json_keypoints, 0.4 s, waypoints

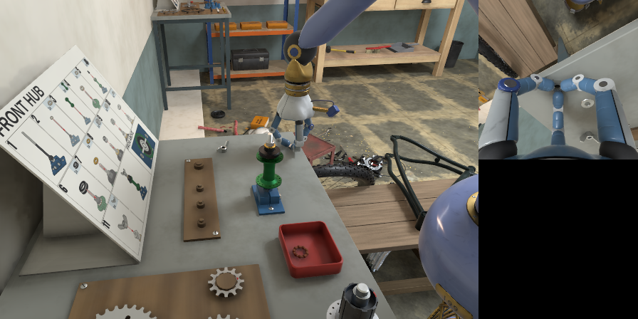R 210 -460 5, 0 0 -100, 96 27 -1, 13, tips 0 -15 133, 11 6 133, -13 7 133. Base. Camera 619 215 451, -31 -79 -53, -93 37 -1
{"arm": {"points": [210.8, -459.5, 124.8, 194.4, -464.1, 4.9, 226.0, -455.3, 4.7], "thumb": [0.0, -15.4, 132.8], "index": [11.5, 6.3, 133.4], "middle": [-12.8, 7.3, 133.0]}, "base": [0.0, 0.0, 0.000]}

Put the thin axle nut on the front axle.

{"arm": {"points": [212.3, -459.2, 239.0, 203.0, -465.2, 119.1, 219.4, -453.6, 118.9], "thumb": [0.0, -8.3, 128.0], "index": [1.4, 0.8, 125.1], "middle": [-2.8, 1.7, 125.7]}, "base": [-0.2, 0.0, 0.000]}
